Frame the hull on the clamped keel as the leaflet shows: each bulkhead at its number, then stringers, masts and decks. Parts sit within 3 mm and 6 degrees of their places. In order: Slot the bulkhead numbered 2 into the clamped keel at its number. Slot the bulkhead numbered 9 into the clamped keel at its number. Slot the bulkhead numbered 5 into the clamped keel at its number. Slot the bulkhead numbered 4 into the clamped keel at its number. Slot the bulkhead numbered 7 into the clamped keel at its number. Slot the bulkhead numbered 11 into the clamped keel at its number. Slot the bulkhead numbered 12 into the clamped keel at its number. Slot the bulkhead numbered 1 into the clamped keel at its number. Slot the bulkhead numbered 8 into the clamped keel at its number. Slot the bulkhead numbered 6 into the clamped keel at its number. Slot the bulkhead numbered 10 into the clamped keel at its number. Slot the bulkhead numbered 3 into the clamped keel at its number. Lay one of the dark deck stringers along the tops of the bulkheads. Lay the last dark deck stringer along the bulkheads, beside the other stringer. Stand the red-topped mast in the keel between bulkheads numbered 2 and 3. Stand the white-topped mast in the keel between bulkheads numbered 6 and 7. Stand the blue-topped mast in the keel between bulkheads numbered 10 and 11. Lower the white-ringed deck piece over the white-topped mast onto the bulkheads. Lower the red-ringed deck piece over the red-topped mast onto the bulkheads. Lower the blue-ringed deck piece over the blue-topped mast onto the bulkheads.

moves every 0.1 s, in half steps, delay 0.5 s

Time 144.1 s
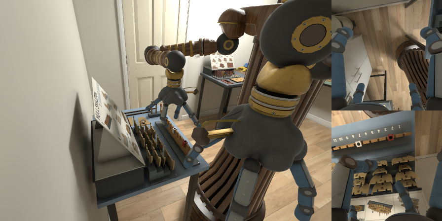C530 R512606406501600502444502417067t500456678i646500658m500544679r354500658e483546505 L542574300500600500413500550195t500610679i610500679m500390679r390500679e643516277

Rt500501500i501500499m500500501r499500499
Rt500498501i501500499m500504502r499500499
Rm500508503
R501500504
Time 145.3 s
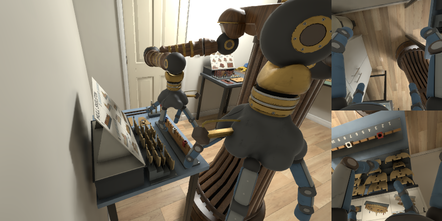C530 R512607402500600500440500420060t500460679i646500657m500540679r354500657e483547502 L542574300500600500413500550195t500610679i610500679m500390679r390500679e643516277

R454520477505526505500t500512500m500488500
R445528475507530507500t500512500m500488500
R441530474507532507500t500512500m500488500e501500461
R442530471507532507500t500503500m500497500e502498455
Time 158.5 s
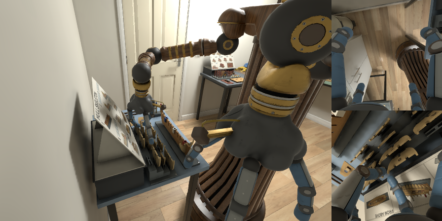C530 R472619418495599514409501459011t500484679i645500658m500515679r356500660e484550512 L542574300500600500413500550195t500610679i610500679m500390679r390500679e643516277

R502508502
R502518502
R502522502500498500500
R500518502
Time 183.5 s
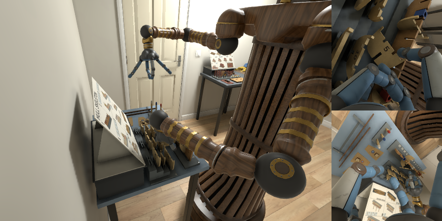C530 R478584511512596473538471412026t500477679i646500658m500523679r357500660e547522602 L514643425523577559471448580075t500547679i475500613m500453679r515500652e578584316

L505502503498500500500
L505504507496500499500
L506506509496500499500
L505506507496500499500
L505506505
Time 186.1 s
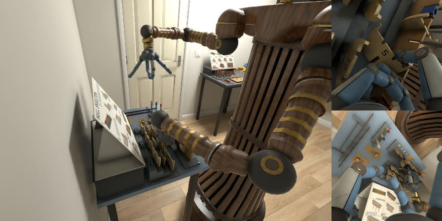C530 R479584511512596473538471412026t500477679i646500658m500523679r357500660e546522601 L516649429525580555471452583056t500538679i475500613m500462679r515500652e575585319

Lt500496497
Lt500497498
Lt500493499m500505500
hold
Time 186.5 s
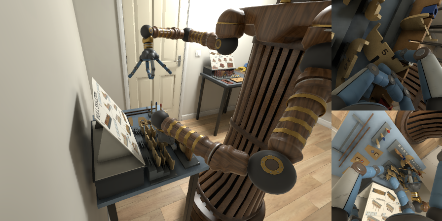C530 R479584511512596473538471412026t500477679i646500658m500523679r357500660e546522601 L516649429525580555471452583055t500537679i475500613m500462679r515500652e575585319

Lt500496500
hold
hold
hold
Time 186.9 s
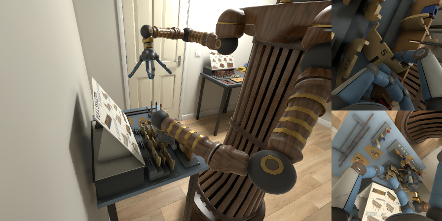C530 R479584511512596473538471412026t500477679i646500658m500523679r357500660e546522601 L516649429525580555471452583049t500532676i475500613m500463679r515500652e575585319

hold
hold
hold
hold
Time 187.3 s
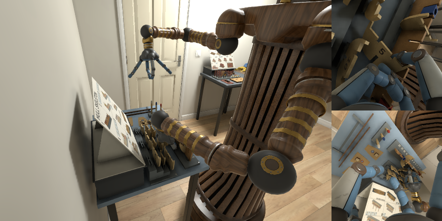C530 R479584511512596473538471412026t500477679i646500658m500523679r357500660e546522601 L516649429525580555471452583041t500528676i475500613m500467679r515500652e575585319

Lt500497500m500503500
hold
Lt500498500
hold
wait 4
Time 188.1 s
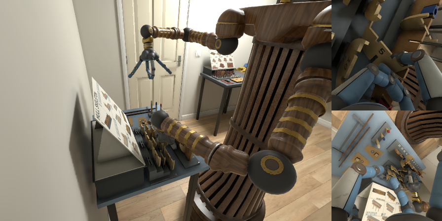C530 R479584511512596473538471412026t500477679i646500658m500523679r357500660e546522601 L516649429525580555471452583037t500525676i475500613m500469679r515500652e575585319

hold
Lm500494499
hold
Lm500494499
Lm500492500
Lm500491501
Lm500492501
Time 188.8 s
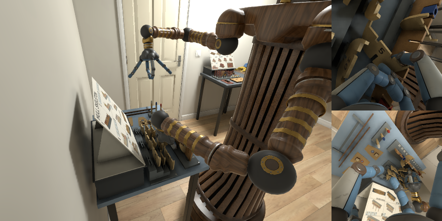C530 R479584511512596473538471412026t500477679i646500658m500523679r357500660e546522601 L516649429525580555471452583036t500525676i475500613m500470679r515500652e575585319

hold
hold
hold
L502496498496504501500
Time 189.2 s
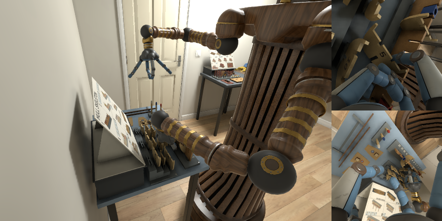C530 R479584511512596473538471412026t500477679i646500658m500523679r357500660e546522601 L516649429525580555471452583044t500525676i475500613m500462678r515500652e575585319

L500494498490508500500
L498492498488512500500
L498492500486514500500
L498490498484516501500
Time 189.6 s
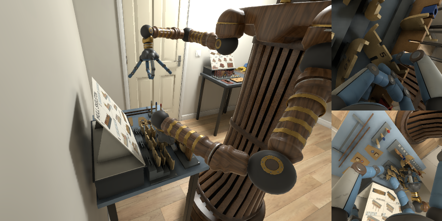C530 R479584511512596473538471412026t500477679i646500658m500523679r357500660e546522601 L516649429525580555471452583050t500525676i475500613m500455679r515500652e575585319

L498490498482516501500
L496490499480518501500e448454529
L498490498480520501500
L498490500480520501500
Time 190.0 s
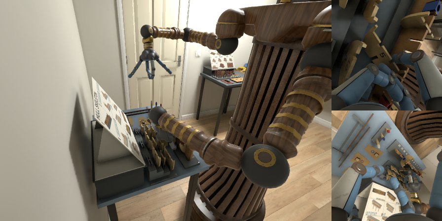C530 R479584511512596473538471412026t500477679i646500658m500523679r357500660e546522601 L516648428529584546478459589050t500525676i475500613m500455679r515500652e568580322

L498490500480518501500
L498488500478518502500
L498490500478520502500
L498490500480520501500
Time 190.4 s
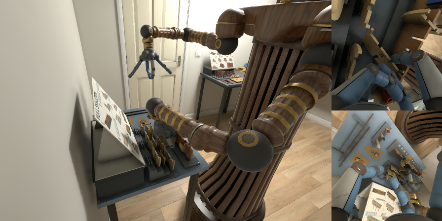C530 R479584511512596473538471412026t500477679i646500658m500523679r357500660e546521601 L515647428533590529491472596050t500525676i475500613m500455679r515500652e558571327

L498490500482518501500
L498492500484516501500
L500492500484514501500
L500492500486512502500e474476537
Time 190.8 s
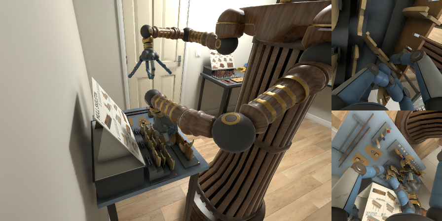C530 R479584511512596473538471412026t500477679i646500658m500523679r357500660e546521601 L514645427535593510506488599050t500525676i475500613m500455679r515500652e549563336

L500494502490510502500e479480532
L500496502494506501500
hold
hold
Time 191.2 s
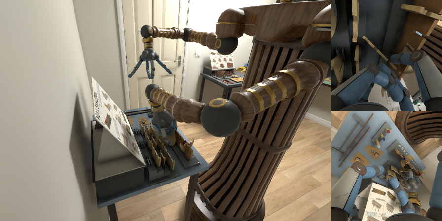C530 R479584511512596473538471412026t500477679i646500658m500523679r357500660e546521601 L513643427535593493518500598050t500525676i475500613m500455679r515500652e543558344

L504498497
hold
hold
Lt500494504m500506501
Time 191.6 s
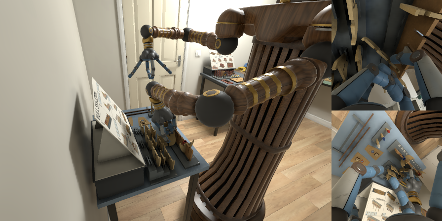C530 R479584511512596473538471412026t500477679i646500658m500523679r357500660e546521601 L512643427534593487523506597050t500525676i475500613m500455679r515500652e540555348

hold
Lm500506501
Lt500489499m500506501
Lt500486496m500506501
Lt500486495m500506501
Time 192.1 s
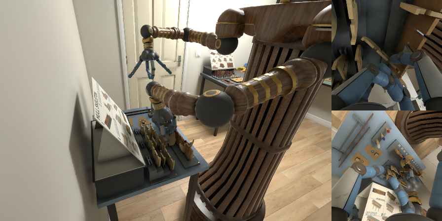C530 R479584511512596473538471412026t500477679i646500658m500523679r357500660e546521601 L512643427534593487523506597050t500525676i475500613m500455679r515500652e540555348

Lm500506500
Lm500506500
Lt500499499m500506500
Lm500506500
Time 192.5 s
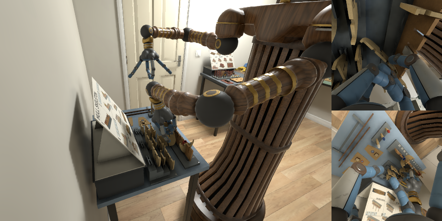C530 R479584511512596473538471412026t500477679i646500658m500523679r357500660e546521601 L512643427534593487523506597033t500515679i475500613m500462681r515500652e540555348

Lm500506500
Lm500506500
Lt500498498m500504497
Lt500498499m500507499
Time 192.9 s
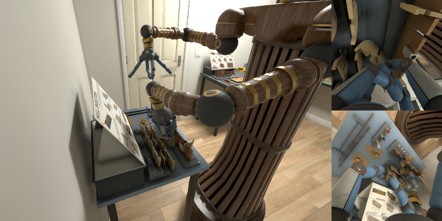C530 R479584511512596473538471412026t500477679i646500658m500523679r357500660e546521601 L512643427534593487523506597015t500504675i475500613m500469681r515500652e540555348

Lm500507499
Lt500499500m500506500
Lt500498498m500506499
Lt500497496m500507498
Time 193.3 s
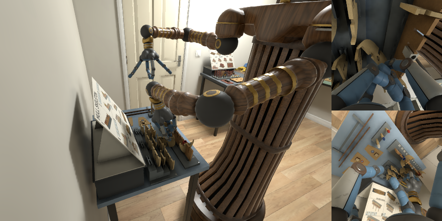C530 R479584511512596473538471412026t500477679i646500658m500523679r357500660e546521601 L512643427534593487523506597008t500504674i475500613m500476682r515500652e540555348

Lt500497497m500508498
Lt500497496
Lt500495495
Lt500497497
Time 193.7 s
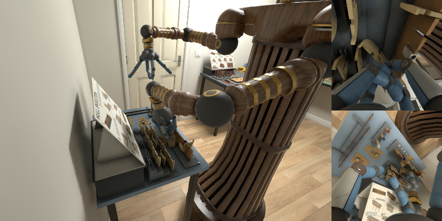C530 R479584511512596473538471412026t500477679i646500658m500523679r357500660e546521601 L512643427534593487523506597002t500503674i475500613m500481681r515500652e540555348

hold
hold
Lt500510504m502494501
hold
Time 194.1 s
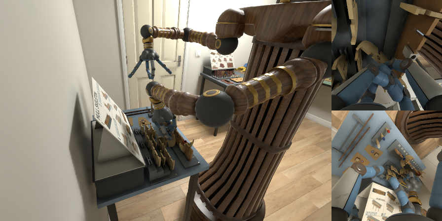C530 R479584511512596473538471412026t500477679i646500658m500523679r357500660e546521601 L512642427534593487523506597000t500502671i475500613m499483682r515500652e540555348

Lt500510503m503494500
Lt500511503m500494500
Lt500507502m499498499
Lt500502499m498502498
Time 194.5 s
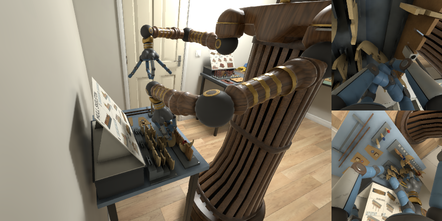C530 R479584511512596473538471412026t500477679i646500658m500523679r357500660e546521601 L512642427534593487523506597000t500501670i475500613m499483682r515500651e540555348

Lm499504497
Lt500497497
Lt500497497
Lt500497497
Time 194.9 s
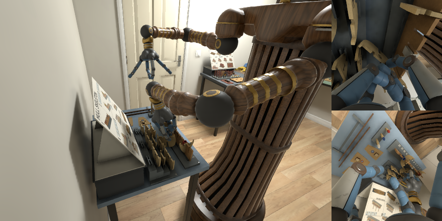C530 R479584511512596473538471412026t500477679i646500658m500523679r357500660e546521601 L512643427534593487523506597019t500515674i475500613m501476682r515500651e540555348

Lt500497497
hold
Lt500499500
hold
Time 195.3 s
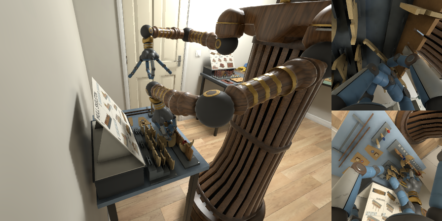C530 R479584511512596473538471412026t500477679i646500658m500523679r357500660e546521601 L512643427534593487523506597015t500514672i475500613m500480679r515500651e540555348

Lt500501501
L503502493t500501501
L502504489t500501502
L505506491t500501502
